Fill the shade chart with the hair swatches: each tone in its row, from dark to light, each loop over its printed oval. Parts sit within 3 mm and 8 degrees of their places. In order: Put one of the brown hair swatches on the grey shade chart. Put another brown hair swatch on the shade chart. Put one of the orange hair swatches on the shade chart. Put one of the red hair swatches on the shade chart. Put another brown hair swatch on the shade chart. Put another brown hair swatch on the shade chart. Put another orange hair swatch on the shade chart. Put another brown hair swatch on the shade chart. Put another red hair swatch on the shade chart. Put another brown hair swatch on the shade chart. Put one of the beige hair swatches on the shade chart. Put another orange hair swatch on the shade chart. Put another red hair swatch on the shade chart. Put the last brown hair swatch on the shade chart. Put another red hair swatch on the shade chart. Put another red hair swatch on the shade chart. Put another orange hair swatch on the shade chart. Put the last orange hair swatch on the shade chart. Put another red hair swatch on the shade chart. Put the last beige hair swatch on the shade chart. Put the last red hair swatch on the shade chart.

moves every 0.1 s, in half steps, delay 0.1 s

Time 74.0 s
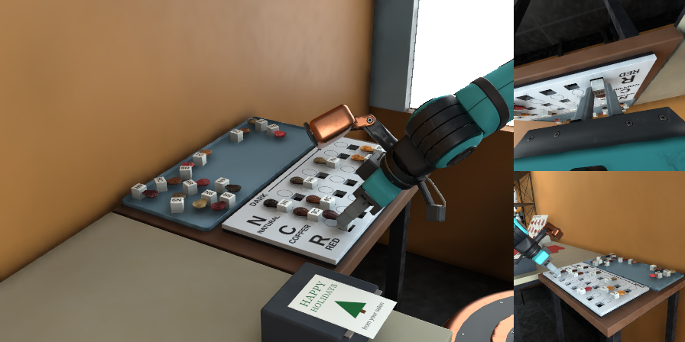C528 R530636470447579531446497416021

hold
R503504501
R502492499
R500490500
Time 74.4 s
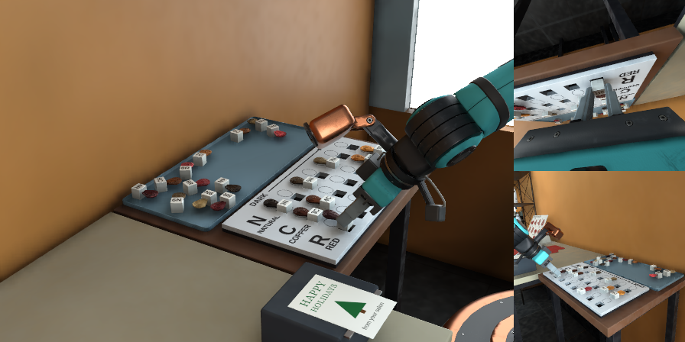C528 R530636470448580531446497416021

R500488500
hold
hold
hold
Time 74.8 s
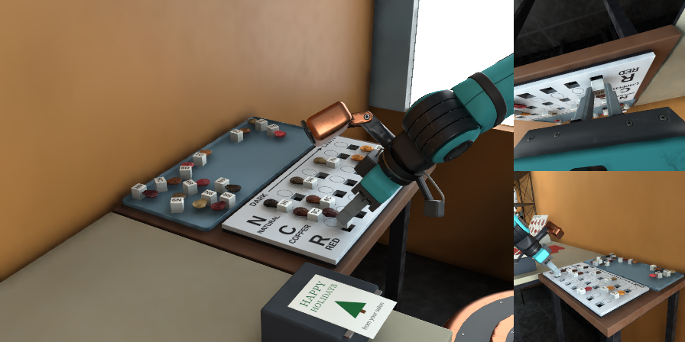C528 R529635470449580530446498416021

hold
R506498498497500495500
R508498495494500490500
R507500496
R505502497
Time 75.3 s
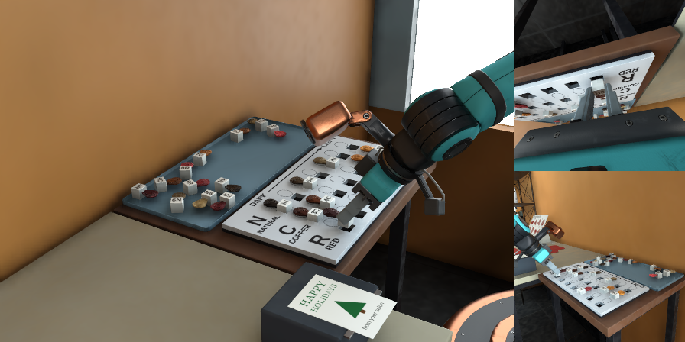C528 R530635470451582529446498416021

R503506498
R503508501
R503512501
R503516501
